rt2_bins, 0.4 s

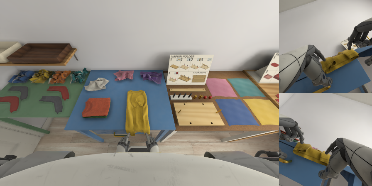R 254 -52 765, 78 31 -55, 57 1 82, 42, tips 12 11 134, 16 91 136, 7 47 80, -11 43 71. L 257 78 763, 78 -30 -55, -57 0 -82, 43, tips 12 -10 134, 16 -91 135, 7 -47 81, -11 -44 71. Base. Head 0 54. Camera 123 0 1530, 59 0 -81, 0 -100 0

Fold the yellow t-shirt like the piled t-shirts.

0 150 128 124 128 128 128 151 128 128 128 128 128 128 128 128 128 128 128 128 149 128 125 128 128 128 150 128 128 128 128 128 128 128 128 128 128 128 128 128 128 128 128 128
